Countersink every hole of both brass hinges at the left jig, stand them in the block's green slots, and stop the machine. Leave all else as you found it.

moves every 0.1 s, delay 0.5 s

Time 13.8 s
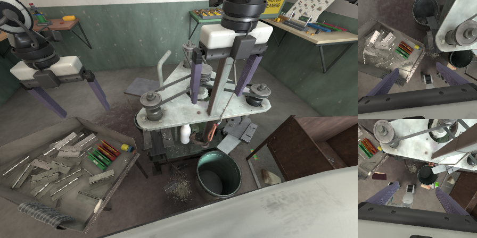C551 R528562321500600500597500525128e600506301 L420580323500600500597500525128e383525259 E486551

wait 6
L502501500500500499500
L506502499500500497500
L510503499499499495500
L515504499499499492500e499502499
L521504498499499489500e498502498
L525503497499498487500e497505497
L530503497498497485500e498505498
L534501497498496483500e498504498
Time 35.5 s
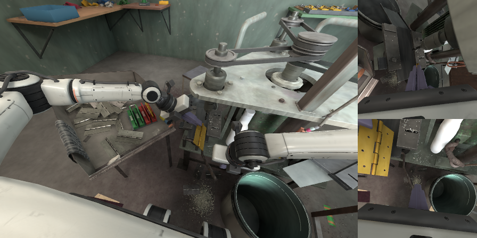C548 R544632302506597523597499475000e608535268 L524610341569572509572433481002e408545310 E515548

hold
hold
hold
R500500500
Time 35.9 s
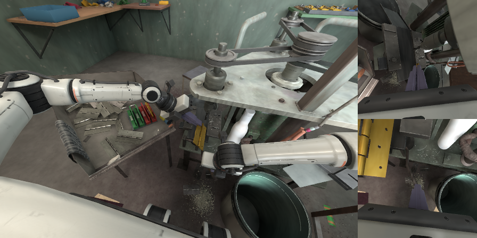C548 R539644303506597523597500475000e601546273 L524610341569572508572433481002e408545310 E515548

hold
hold
hold
R500501500 L501506503
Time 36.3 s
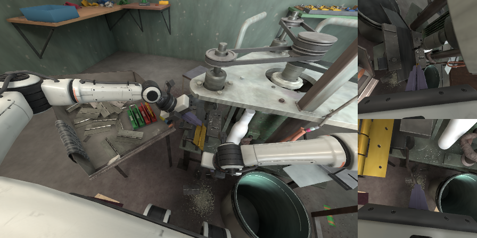C548 R539645303506597523597500475000e601546273 L524610341569572508572433481002e408545310 E515548

L503512507e506504502
R500502499 L503515510e509506503
R500502499 L500516511
L497515510
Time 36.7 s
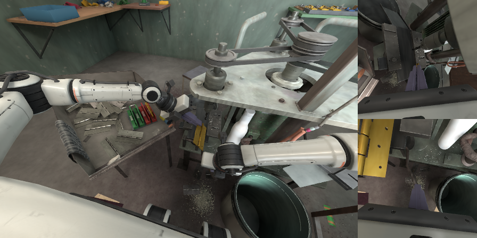C548 R539645304506597523597500475000e601546273 L524610341569572508572433481002e408545310 E515548

R500501500 L495512510
R500502500 L493516509
R500503500 L494518508
R500502500 L497515505
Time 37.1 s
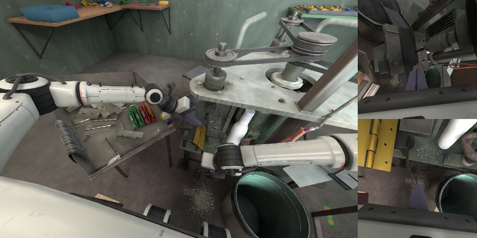C548 R539645303506597523597500475000e601547273 L525615345569572508572433481002e411547311 E515548

R500503500 L499511504
R499509498 L500504505500500501500
R499516497 L501499506500500500500
R499521497 L504496511
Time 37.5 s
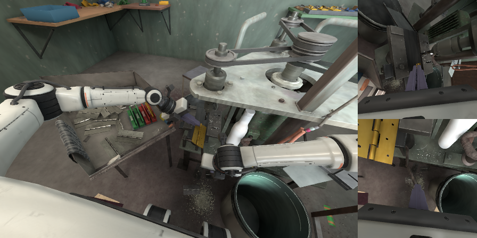C548 R539646303506597523597500475000e601547273 L523620348570571508570432481002e411551310 E515548

R499525498 L506495516
R500525500 L507494518
R500522501 L506495515
R501516502 L504497511
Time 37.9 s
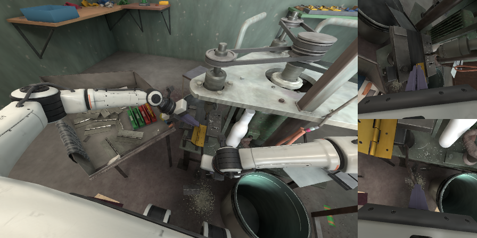C548 R539649303506597523597500475000e600548273 L523622351570571508571432481002e413553310 E515548

R501511502 L502498508
L501499504500499500500
hold
hold
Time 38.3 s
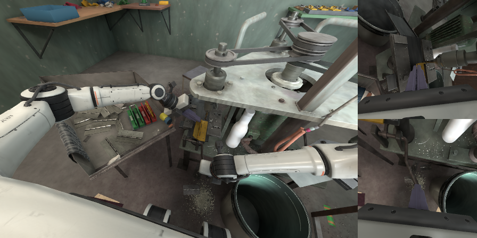C548 R539658302506597523597500475000e598554273 L526620357570571508571432481001e417554312 E515548

hold
hold
hold
R501509503 L500498501
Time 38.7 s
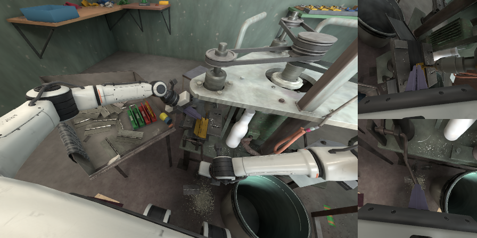C548 R539661302506597523597500475000e598557273 L527619359570571508571432481002e419554312 E515548

R501515504 L500497501
R501515505 L500497501
R501511504
R501507504
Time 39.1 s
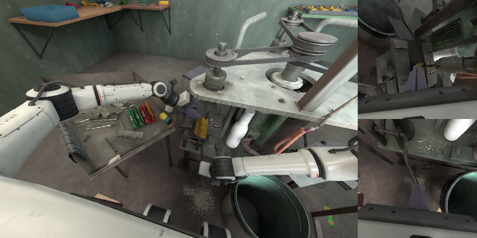C548 R539661302506597523597500475000e598557273 L527619359570571508571432482002e419554312 E515548

hold
hold
R501504503
R501499502 L500501500
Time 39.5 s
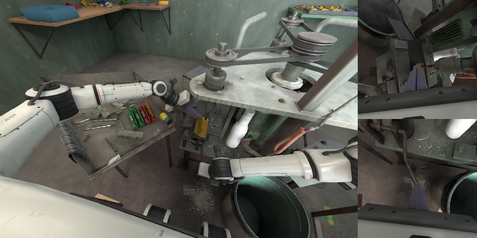C548 R539665303506597523597500475000e596559273 L527618360570571508571432481002e419554312 E515548

R500494501
R500491501 L500502500
R500492501 L500502502
R500496501 L501502511e507499502
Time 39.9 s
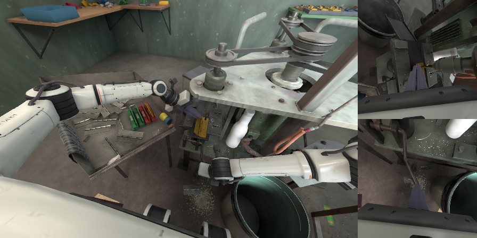C548 R539665303506597523597500475000e596559273 L527618360570571508571432481001e419554313 E515548

L501501519
L501500519
L501500513
L500500507
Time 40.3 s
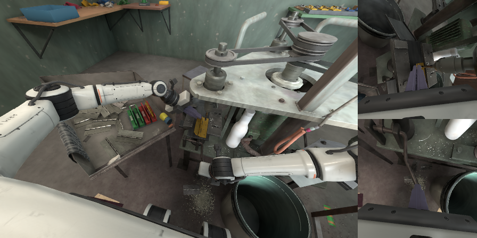C548 R539662302506597523597500475000e597558273 L527619360570571508571432481002e419554312 E515548

hold
hold
L500500500
hold
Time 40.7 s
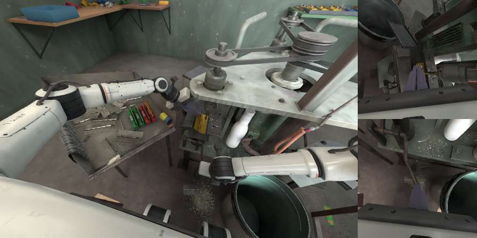C548 R539661302506597523597500475000e597557273 L527619366570571508571432481002e423555313 E515548

hold
R501508503 L500498501
R501514504 L500497501
R501514505 L500497501
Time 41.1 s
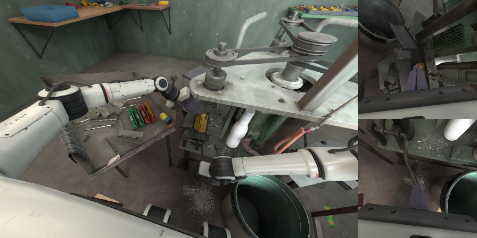C548 R539661302506597523597500475000e597557273 L527619367570571508571432481002e425555314 E515548

R501511504 L500498500
R501507504
hold
hold
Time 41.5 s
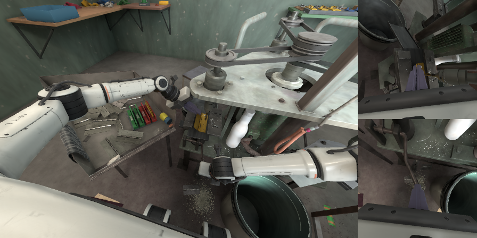C548 R539663302506597523597500475000e597557273 L527618368570571509571432481002e425555314 E515548

R501504503
R501499502e500497501 L500500500
R500494501e501495501 L500501500
R500491501e502494501 L500502500
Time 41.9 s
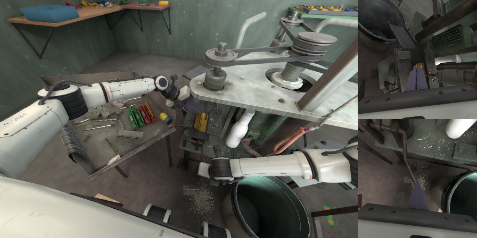C548 R539665303506597523597500475000e596559273 L527618368570571508571432481002e425554314 E515548

R500492501 L500503502
R500496501 L504502510
L509500518
L509500517
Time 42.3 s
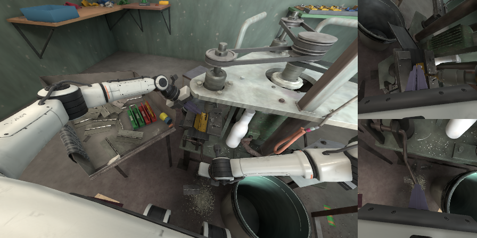C548 R539664302506597523597500475000e596559273 L527618368570571508571432481002e425554314 E515548

L506500512
hold
L501500502
hold
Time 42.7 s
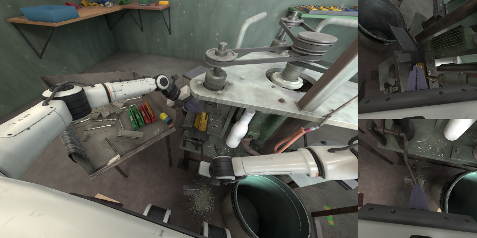C548 R539661302506597523597500475000e597556273 L529619371570571508571432481002e427555314 E515548

hold
hold
hold
hold
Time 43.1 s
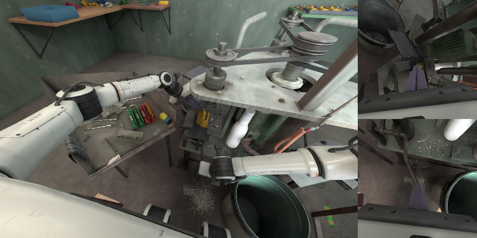C548 R539661302506597523597500475000e597556273 L531619375570571508571432481002e434556315 E515548

R501508503 L500498500
R501514504 L500497500
R501515505 L500497500
R501511504
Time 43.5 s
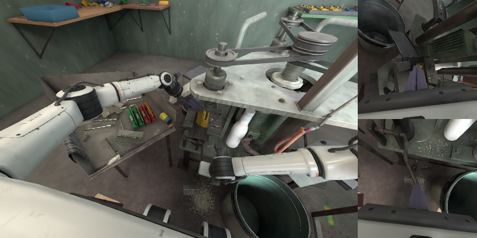C548 R539661302506597523597500475000e597556273 L531619375570571509571432481002e434556315 E515548

R501507504
L500499500500500500500
hold
R501504503
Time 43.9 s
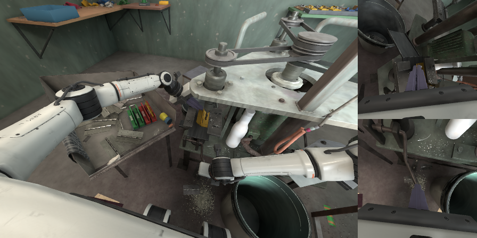C548 R539664302506597523597500475000e596558273 L531618375570571509571432481002e434556315 E515548

R501499502 L500500500
R500494501 L500501500
R500491501 L500502500
R500492501 L500503502
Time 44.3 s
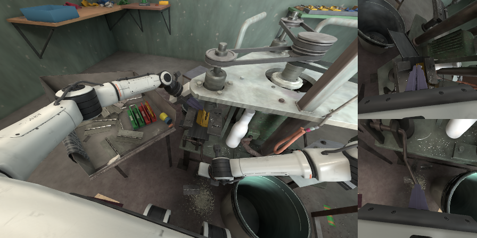C548 R539665303506597522597500475000e596559273 L531618375570571509571432481001e434556315 E515548

R500496501 L501502511
L501500519
L501500518
L501500513
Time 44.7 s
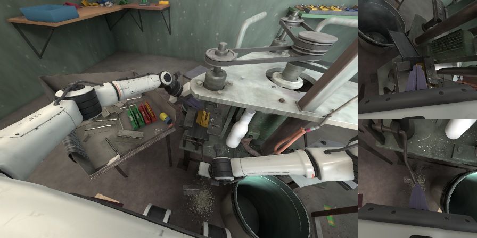C548 R539663302506597523597500475000e596558273 L531618375570571509571432481002e434556315 E515548

L500500507
hold
hold
hold
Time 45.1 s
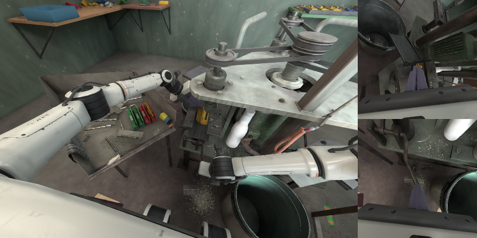C548 R539661302506597523597500475000e597556273 L531619380570571508571432481002e439557315 E515548

hold
hold
R501508503 L500498500
R501514504 L500497500
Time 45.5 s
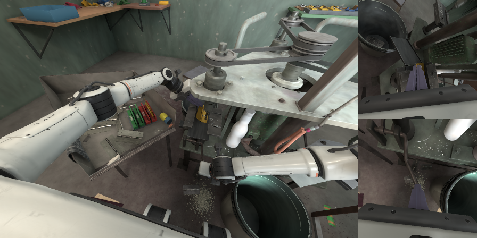C548 R539661302506597523597500475000e597556273 L531619383570571509571432481002e444556315 E515548

R501514504
R501511504 L501498500
R501507504 L501499500
hold
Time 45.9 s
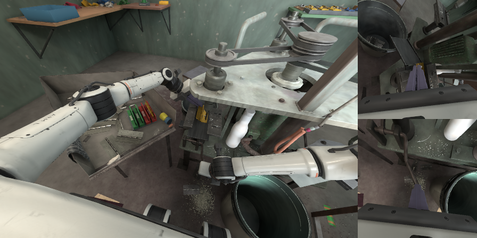C548 R539661302506597523597500475000e597556273 L531619383570571509571432481002e444556315 E515548

hold
R501504503
R501499502 L500500500
R500494501 L500501500
